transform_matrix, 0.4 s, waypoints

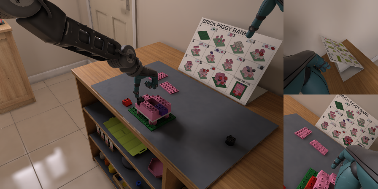R 101 -137 114, -1 5 -100, -1 100 5, 49, tips 17 3 124, 15 91 125, 6 43 74, -10 40 65. L 459 -29 406, 0 0 -100, -100 0 0, 96, tips 15 12 123, 21 -106 124, 4 -106 125, -13 -107 122. Base. Camera 680 -590 614, -66 49 -58, 60 80 -1
right matrix: -1.000 -0.011 -0.009 0.101 -0.011 0.999 0.053 -0.137 0.009 0.053 -0.999 0.114; gripper: 0.049; thumb: 0.017 0.003 0.124; index: 0.015 0.091 0.125; middle: 0.006 0.043 0.074; ring: -0.010 0.040 0.065
left matrix: 0.000 -1.000 0.000 0.459 -1.000 0.000 0.000 -0.029 0.000 0.000 -1.000 0.406; gripper: 0.096; thumb: 0.015 0.012 0.123; index: 0.021 -0.106 0.124; middle: 0.004 -0.106 0.125; ring: -0.013 -0.107 0.122
base: 0.000 0.000 0.000

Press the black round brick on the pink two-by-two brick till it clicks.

right matrix: -1.000 0.006 -0.005 0.100 0.006 0.997 0.072 -0.120 0.005 0.072 -0.997 0.109; gripper: 0.050; thumb: 0.016 0.002 0.124; index: 0.015 0.090 0.125
left matrix: 0.000 -1.000 -0.001 0.459 -1.000 0.000 0.000 -0.029 0.000 0.001 -1.000 0.406
